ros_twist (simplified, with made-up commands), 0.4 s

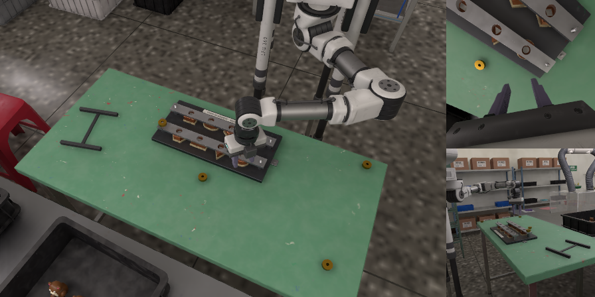R 660 -153 115, -1 -1 -100, -53 85 -1, 43. Base. Camera 1264 -103 1023, -57 -11 -81, -19 98 0

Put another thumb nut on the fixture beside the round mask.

twist: {linear: {x: 0.022, y: -0.133, z: -0.015}, angular: {x: 0.02, y: -0.02, z: 0.68}}
gripper: {position: 0.043}
cmd_vel: {linear: {x: 0.000, y: 0.000}, angular: {z: 0.000}}
